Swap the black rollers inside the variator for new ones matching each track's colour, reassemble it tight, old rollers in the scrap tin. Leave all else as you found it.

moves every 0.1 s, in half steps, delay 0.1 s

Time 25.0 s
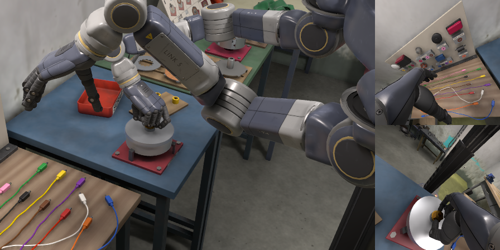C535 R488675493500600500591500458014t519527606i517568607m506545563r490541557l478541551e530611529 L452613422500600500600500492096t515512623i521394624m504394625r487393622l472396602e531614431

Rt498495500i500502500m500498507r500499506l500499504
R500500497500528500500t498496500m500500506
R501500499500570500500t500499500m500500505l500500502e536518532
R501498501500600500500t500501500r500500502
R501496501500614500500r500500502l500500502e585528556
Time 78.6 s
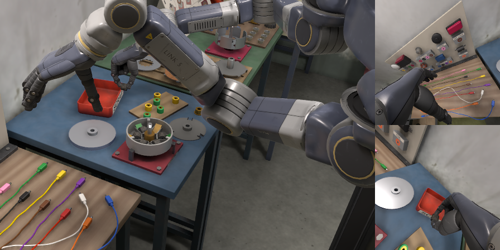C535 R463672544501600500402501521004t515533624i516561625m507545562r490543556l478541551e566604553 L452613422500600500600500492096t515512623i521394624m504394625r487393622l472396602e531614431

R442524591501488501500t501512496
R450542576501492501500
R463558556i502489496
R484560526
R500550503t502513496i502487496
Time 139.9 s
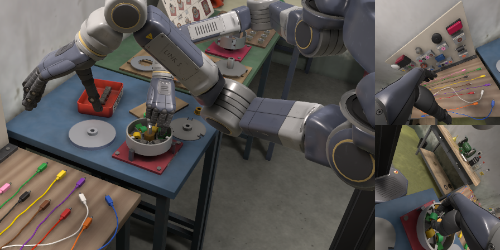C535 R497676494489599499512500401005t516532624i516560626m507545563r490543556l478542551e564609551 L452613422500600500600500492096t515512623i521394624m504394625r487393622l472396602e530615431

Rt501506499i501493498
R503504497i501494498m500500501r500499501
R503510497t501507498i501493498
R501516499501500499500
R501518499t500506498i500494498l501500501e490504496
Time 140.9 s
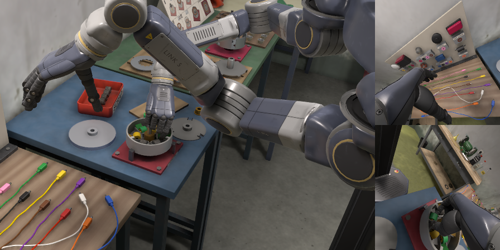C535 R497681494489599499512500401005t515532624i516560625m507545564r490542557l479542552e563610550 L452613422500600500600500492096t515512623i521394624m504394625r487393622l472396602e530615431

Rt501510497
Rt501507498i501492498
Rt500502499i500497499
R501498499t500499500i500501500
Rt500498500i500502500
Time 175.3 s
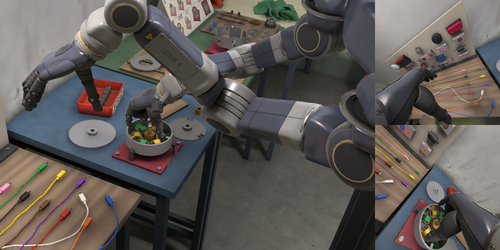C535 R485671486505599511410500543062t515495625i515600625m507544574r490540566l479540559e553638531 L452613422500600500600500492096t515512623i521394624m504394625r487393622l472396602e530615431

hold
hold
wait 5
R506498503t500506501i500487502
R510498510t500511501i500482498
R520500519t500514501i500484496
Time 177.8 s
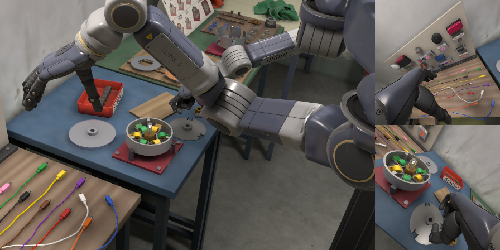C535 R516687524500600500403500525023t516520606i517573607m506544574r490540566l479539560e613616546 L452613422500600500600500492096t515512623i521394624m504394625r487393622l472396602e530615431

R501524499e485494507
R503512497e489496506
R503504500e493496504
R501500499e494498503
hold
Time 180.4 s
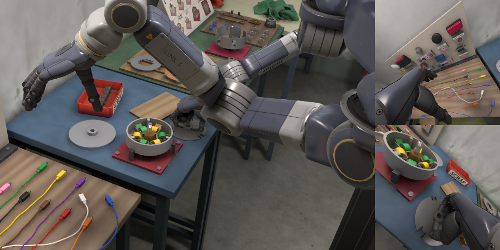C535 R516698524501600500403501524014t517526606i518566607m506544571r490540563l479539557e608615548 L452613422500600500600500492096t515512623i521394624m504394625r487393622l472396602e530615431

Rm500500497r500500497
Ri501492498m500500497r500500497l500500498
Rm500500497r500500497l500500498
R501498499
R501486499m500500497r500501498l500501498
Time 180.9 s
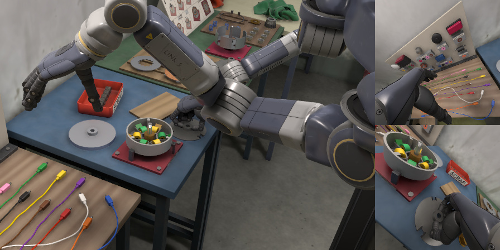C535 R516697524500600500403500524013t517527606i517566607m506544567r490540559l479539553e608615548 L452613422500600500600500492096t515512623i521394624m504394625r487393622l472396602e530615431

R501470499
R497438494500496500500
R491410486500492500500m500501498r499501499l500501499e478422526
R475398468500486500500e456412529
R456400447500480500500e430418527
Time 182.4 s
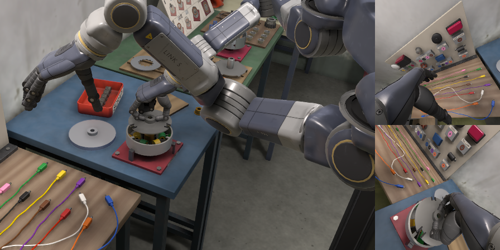C535 R488671494501600500400501496014t517527607i518566608m506545563r490542556l478542551e564598553 L452613422500600500600500492096t515512623i521394624m504394625r487393622l472396602e530615431

R503500497
hold
hold
hold
R501500499503498503500
R501504499506498506500
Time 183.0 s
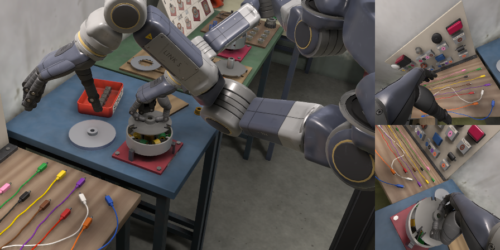C535 R488672494500600500400500496014t517527607i518566608m506545563r490542556l478542551e564599553 L452613422500600500600500492096t515512623i521394624m504394625r487393622l472396602e530615431

R503520497
R504536498
R503536497
R503526497
R501514499
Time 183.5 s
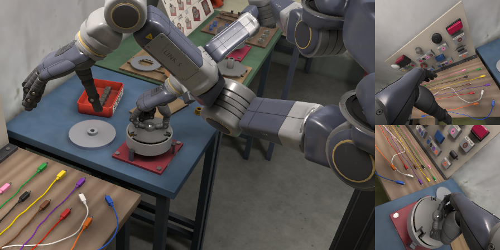C535 R488679494498600502400498495014t517527607i518566608m506545563r490542556l478542551e565606552 L452613422500600500600500492096t515512623i521394624m504394625r487393622l472396602e530615431

R501508499
R503502497
hold
hold
R503500497t500503499i500496498
Rt500501500i500499500
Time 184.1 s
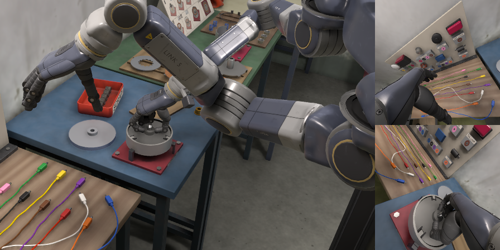C535 R488681494498600502400498495014t517527607i518566608m506545562r490542556l478542551e565608552 L452613422500600500600500492096t515512623i521394624m504394625r487393622l472396602e530615431

R503498497t500498500i500501500
R503494497t500497500i500503500
R503486497t499496500i500504500e496486502
R503478497t499494500i499506499m500500502r500499502l500499501e494478503
R501466499t499496500m500499507r500499504l500499504
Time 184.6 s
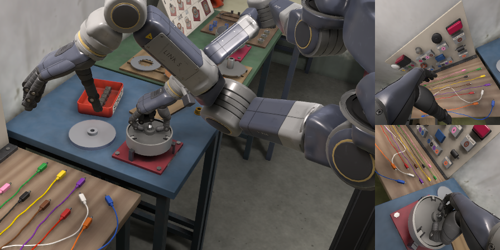C535 R488679494498600502400498495019t517523607i518570608m506545563r490542556l478542551e565606552 L452613422500600500600500492096t515512623i521394624m504394625r487393622l472396602e530615431

R496458502m500498507l500499503
R471460508m500499508r500499506l501499505
R442468514m500500505l501499504
R417492523499500499500m500500504r500499505l500500503e450476486
R403516529m500500502r500500502l500500502e441494478
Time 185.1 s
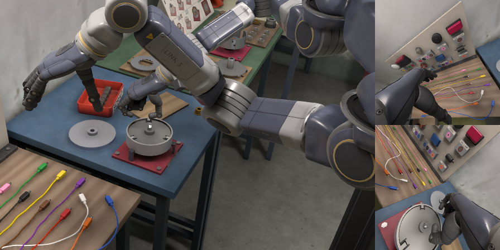C535 R479670496498600502400498495024t516520607i517574607m506544573r490540564l479540557e561598552 L452613422500600500600500492096t515512623i521394624m504394625r487393622l472396602e530615431

R399530531499502499500r500500502e434506471
R402534528e435514466
R409540527e441524463
R421546525499500501500l501499501e448536462
R447554518e462542467
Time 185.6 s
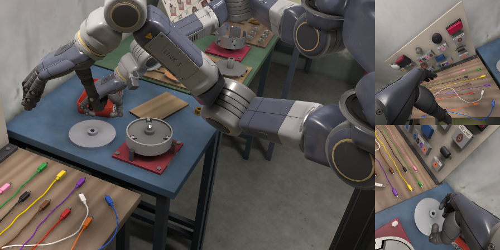C535 R452680505500600501400500496024t516520607i517574607m506543574r490540566l478540559e544599544 L452613422500600500600500492096t515512623i521394624m504394625r487393622l472396602e530615431

R471550511500502500500e475538474
R492536503e485524483
R501518499
R503506497
hold
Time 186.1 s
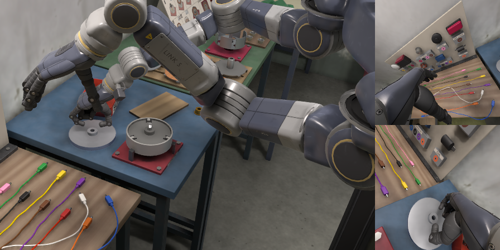C535 R446689507500600500400500496024t516520607i517574607m506543574r490540566l479539560e538606538 L452613422500600500600500492096t515512623i521394624m504394625r487393622l472396602e531615431

hold
R503510497
R503522497
R503524497
R503520500
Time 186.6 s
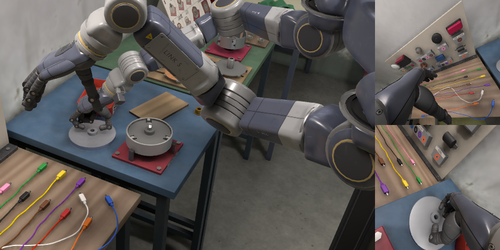C535 R446693507500600500400500496024t516520607i517574607m506543574r490540566l479539560e538608538 L452613422500600500600500492096t515512623i521394624m504394625r487393622l472396602e531615431

R503514500
R503506497
R503502497
Rt501501500
hold
Rt501505500i500496501
Rt501505500
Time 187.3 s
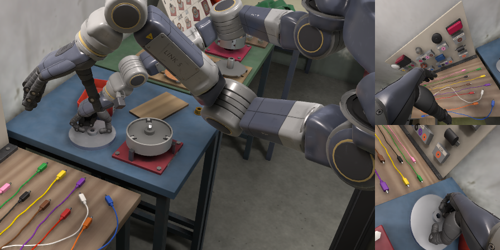C535 R446695507500600500400500496023t516520607i517574607m506543574r490540566l479539560e538611537 L452613422500600500600500492096t515512623i521394624m504394625r487393622l472396602e531615431

Ri500496501
Ri500495501
Rt500497500
Ri501495501
Ri501495500
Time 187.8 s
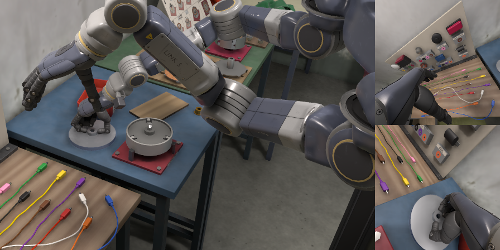C535 R446695507500600500400500496016t517524607i517567608m506543574r490540566l479539560e538611537 L452613422500600500600500492096t515512623i521394624m504394625r487393622l472396602e531615431

Ri501495500
Ri500495500
Rt500503499i500499499r500500499l500500499
Rt500507498i500497498m500500497r500500497l500500498
Rt500509498i501495497l501500497
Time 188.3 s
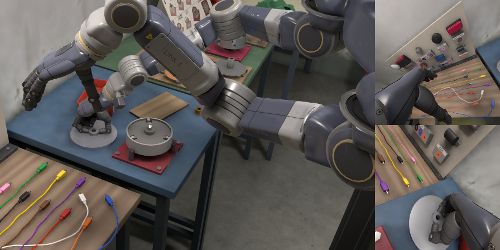C535 R446695507500600500400500496016t517521607i518562607m506543574r490540566l479539560e538611537 L452613422500600500600500492096t515512623i521394624m504394625r487393622l472396602e531615431

Rm500500497r500500497
Rt500505498m500500497r500500497l501501497
Rm500500497r500500497
Rm500500497r500500497l500500498
Rm500500497r500500497l500500498
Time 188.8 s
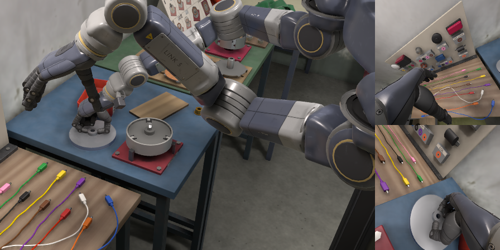C535 R446695507500600500400500496013t517526607i518565607m506544569r490540562l480540555e538611537 L452613422500600500600500492096t515512623i521394624m504394625r487393622l472396602e530615431

R503500497
R503488497t499503498m500500497r500501497l500501498
R504470498e502480507
R507436498i501491496m500501497e505460515
R517410494r499501499l500501499e512446522
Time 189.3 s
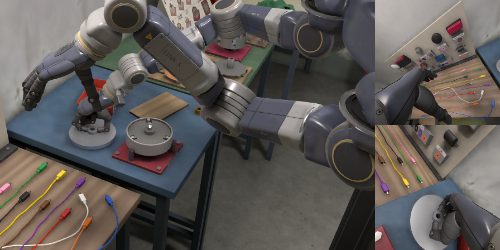C535 R446693507500600500400500496013t517526607i518565608m506544565r491540558l479540552e538609538 L451613422500600500600500492096t515512623i521394624m504394625r487393622l472396602e530615431

R542398485e526436530
R569400477
R593422469i502491496r500501499l500501499
R611446464e563466535
R619466461e563476529
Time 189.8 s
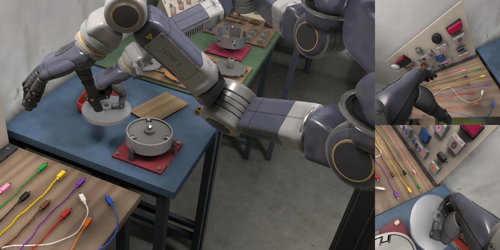C535 R460669503500600500400500496014t517526607i517565608m506545563r490541557l478541551e548593547 L452613422500600500600500492096t515512623i521394624m504394625r487393622l472396602e530615431

R616482461e559492525
R597508468e546510519
R569528477
R538532486
R513526493
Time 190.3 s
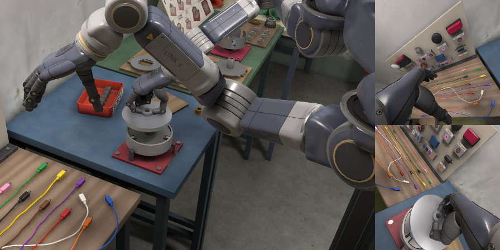C535 R487667495500600500400500497014t517526607i518565608m506545563r490542556l478542551e563593553 L452613422500600500600500492096t515512623i521394624m504394625r487393622l472396602e530615431

R503518497
R501510499
hold
hold
hold
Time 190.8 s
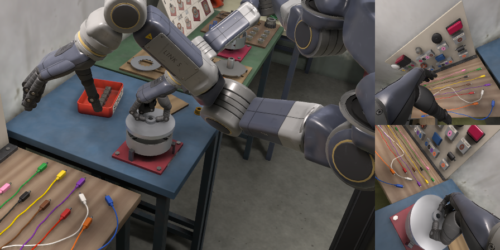C535 R488672494500600500400500496014t517526607i518565608m506545563r490542556l478542551e564597553 L452613422500600500600500492096t515512623i521394624m504394625r487393622l472396602e530615431

hold
R500500497
R499506499
R500516500
R501524499
R503524497
R503518497
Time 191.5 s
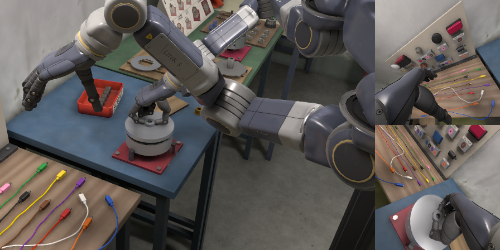C535 R488675494500600500400500496014t517526607i518565608m506545563r490542556l478542551e563600553 L452613422500600500600500492096t515512623i521394624m504394625r487393622l472396602e530615431

R501510499e496502499
R501506499
hold
hold
hold
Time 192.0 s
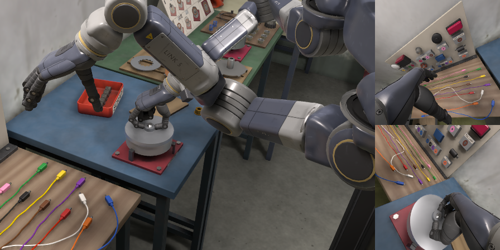C535 R488678494500600500400500496014t517526607i518565608m506545563r490542556l478542551e563602552 L452613422500600500600500492096t515512623i521394624m504394625r487393622l472396602e530615431

Rt499502499i501493497r500501500
R503500497t499501499i500498499
R503498497t500499500i500501500r500499500
R503496497t500498500i500502500r500499500
R501490499t500496500i500503500
R501484499t500495500i500504500
R503476497t499495500i499506500m500499505r500499502l500498504
R503472497t500498500m500500506r500499506l500499503
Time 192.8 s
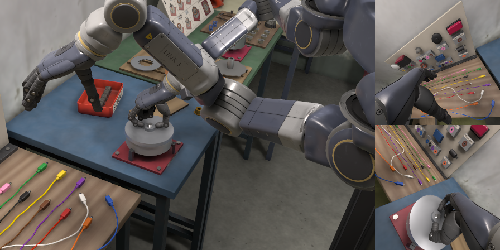C535 R488676494500600500400500496020t517522607i518569608m506545563r490542556l478542551e563601552 L452613422500600500600500492096t515512623i521394624m504394625r487393622l472396602e530615431

R501482499m500500506r500499505l501498506e514520502
Rt500501500m500500506l500499503e527564498
Rm500499505r500500502l500500503e532582492
R501498499r500500502l500500502e531584485
Rm500500502r500500502e529584478
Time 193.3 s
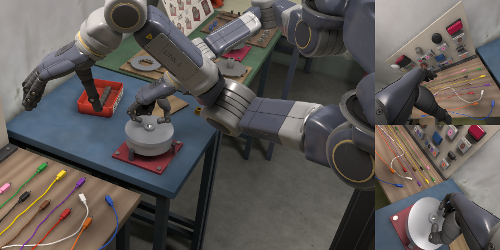C535 R488673494500600500400500496023t517520607i517573608m506543572r490540562l478540557e568610552 L452613422500600500600500492096t515512623i521394624m504394625r487393622l472396602e530615431

Rr500500502e528584471
Rr500500502l501500501e525582465
Rr500500502e523580458
Re520576453
Rl500499501e517572447
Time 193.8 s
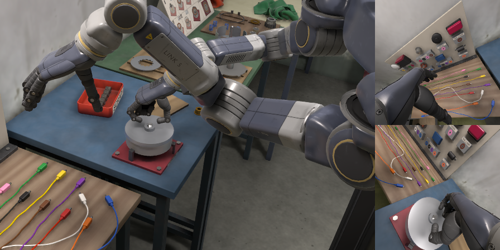C535 R488673494500600500400500496023t517520607i517573608m506543574r490540565l479540559e576632543 L452613422500600500600500492096t515512623i521394624m504394625r487393622l472396602e530615431

Re513568443
Re510564437
Re507560435
Re502554433
Re500546434
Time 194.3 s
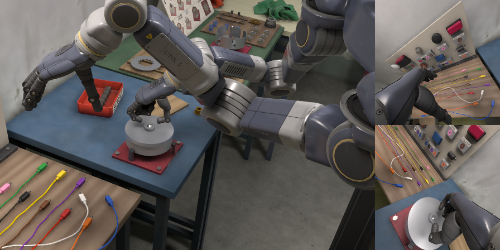C535 R488673494500600500400500496023t517520607i517573608m506543574r490540566l479539560e580651527 L452613422500600500600500492096t515512623i521394624m504394625r487393622l472396602e530615431

Re498540432
Re497534434
Re494528439
R507494504501498501500t500501500i500499500e496522446
R523482528501492501500t500504499i500497499m500500499r500500499l500501499e506514467
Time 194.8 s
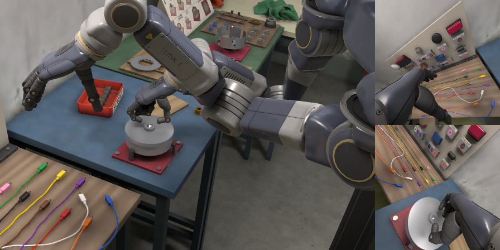C535 R488673494500600500400500496023t517520607i517573608m506543574r490540566l479539560e579661509 L452613422500600500600500492096t515512623i521394624m504394625r487393622l472396602e530615431

R541476555500484500500t500501500i500499500m500501500r500500501l500501500e517504491
R556494581500470500500m500500501e530500498
R566518593500458500500t500499500m500500501r500500501e535500500
R571530597500452500500e531496513
R569532599500450500500e525488532
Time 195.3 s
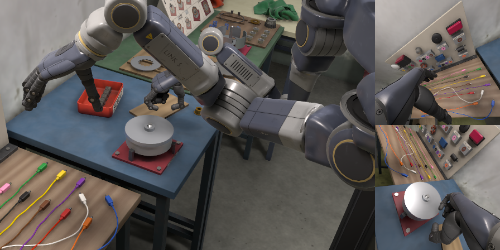C535 R500672511500600500403500475021t517522607i517572608m506544575r490540566l478540560e585663503 L452613422500600500600500492096t515512623i521394624m504394625r487393622l472396602e530615431

R569532599500450500500e521480548
R571532597500452500500e520474557
R569534596503454500500
R563540587503460500500
R547548561500474500500
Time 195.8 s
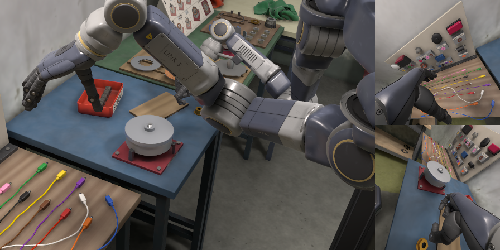C535 R518681538500600500424500435021t517522606i517572608m506544575r490540566l478540560e592658515 L452613422500600500600500492096t515512623i521394624m504394625r487393622l472396602e530615431

R528548535500488500500
R512534514
R503516503
hold
hold
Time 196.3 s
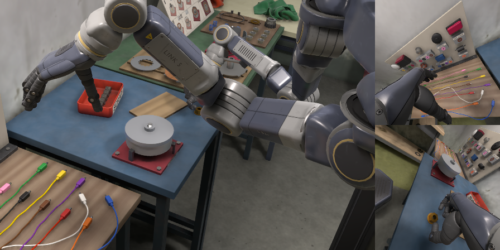C535 R525692548500600499433499426021t517522606i517572608m506544575r490540566l478540560e593656518 L452613422500600500600500492096t515512623i521394624m504394625r487393622l472396602e530615431

R503500497
R503510497
R501520499
R500522497
R500518497
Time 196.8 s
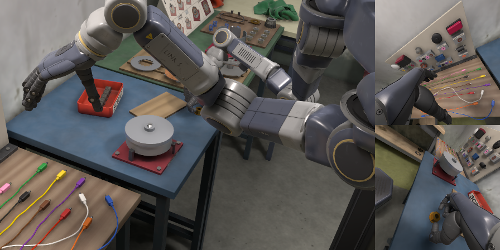C535 R525695548500600500433500426021t517522606i517572608m506544575r490540566l478540560e593657518 L452613422500600500600500492096t515512623i521394624m504394625r487393622l472396602e530615431

R503510497
hold
hold
R501498499t500504500i500496500
Rt501512500i501488500
R501500499i501488500
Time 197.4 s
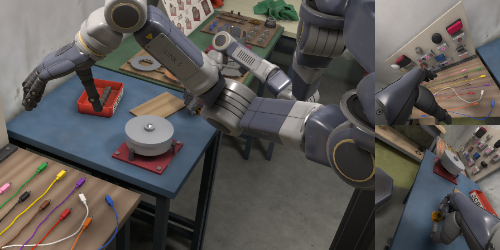C535 R525697548500600500433500426020t517522606i517571608m506544575r490540566l478540560e593657517 L452613422500600500600500492096t515512623i521394624m504394625r487393622l472396602e530615431

Ri501495500
Rt500499499i501498498
Rt500500497i501494496m500500497r500500498l501500498
Rt500504496i501490495r500500497
R501498499t500507497i501490496m500500497l501500497
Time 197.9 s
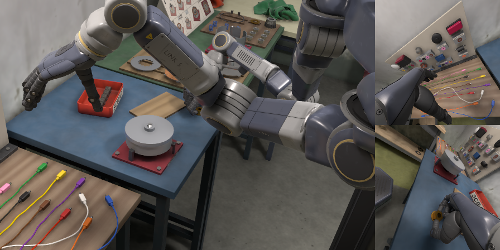C535 R525697548500600500432500426010t517528606i518563607m506544574r490540566l479540559e593657517 L452613422500600500600500492096t515512623i521394624m504394625r487393622l472396602e530615431

Rt501510497i502489496m500500497r500500497
R501498499i502488495m500500497r500500497l500500498
R501500499m500500497r500500497l500500498
R501502499t500509495m500500497r500500497l500500498
R501504499
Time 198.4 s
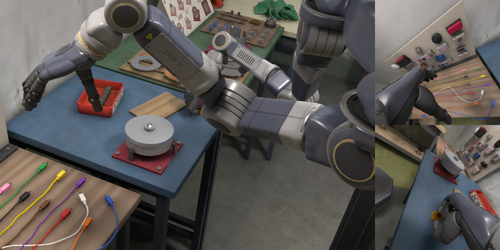C535 R525697548500600500433500426009t518529607i518563608m506544568r490540561l479540555e593657517 L452613422500600500600500492096t515512623i521394624m504394625r487393622l472396602e530615431

Rm500500497r500500497l500501498
hold
Rt500509496m500500497r500501498l500501498
hold
R501502499
R501492499m500501499r499501499l500501499
R500478494500498500500
R491454480501486501500
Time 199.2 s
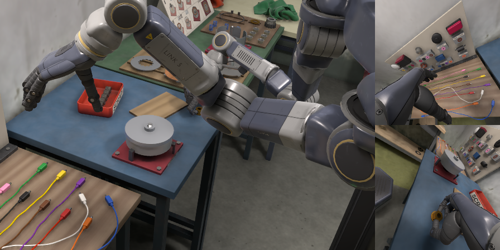C535 R525697548500600500432500426009t518529607i518563608m506544563r490541557l478541552e593657517 L452613422500600500600500492096t515512623i521394624m504394625r487393622l472396602e530615431

R479438464500472500500r500502499e488482533
R466442446500448500500e472470550
R456452433500426500500e458456565
R453462428500416500500e450436579
R456466428500414500500e441418585
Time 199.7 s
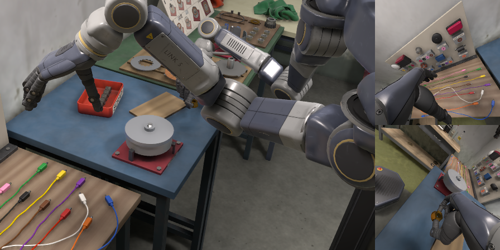C535 R518684537500600500465500406010t518529607i518563608m506545563r490543556l478542551e587651527 L452613422500600500600500492096t515512623i521394624m504394625r487393622l472396602e530615431

R457468429500414500500e423406578
R457468429499414501500e405398562
R457466429499414501500e386394538
R457466429500414500500e374394513
R457468429500414500500e368394488
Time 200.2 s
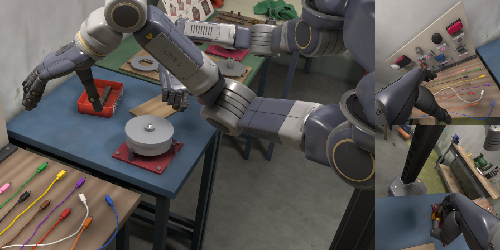C535 R505675518500600501546501411010t518529607i518563608m506545563r490543556l478542551e565625545 L452613422500600500600500492096t515512623i521394624m504394625r487393622l472396602e530615431

R456468428500416500500e372396464
R454468426499422501500e380420441
R456476428497430500500e396446426
R464498439500452500500e422468431
R475518457501476501500e452494449
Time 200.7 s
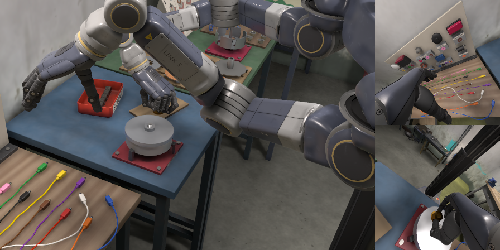C535 R492667499500600500594500467010t518529607i518563608m506545563r490543556l478542551e532601534 L452613422500600500600500492096t515512623i521394624m504394625r487393622l472396602e530615431

R488520478499492501500e475510471
R498514493
R501508499
hold
R503500497
